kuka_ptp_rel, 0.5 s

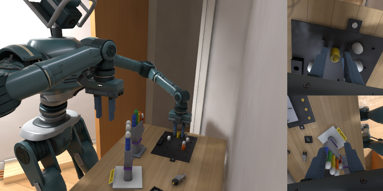R joints 94 50 -76 123 -78 103 -16, 360 -179 301, 0 0 -100, -100 -1 0, 35. L joints 63 48 -83 80 75 -75 -58, 500 308 28, 0 0 -100, 100 -1 0, 30. Torso joints 442. Base. Camera 721 -747 596, -36 88 -32, 92 38 3

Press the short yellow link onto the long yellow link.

L: PTP_REL {A1 -0.71, A2 -0.41, A3 -0.10, A4 -0.70, A5 -0.51, A6 0.96, A7 0.12}
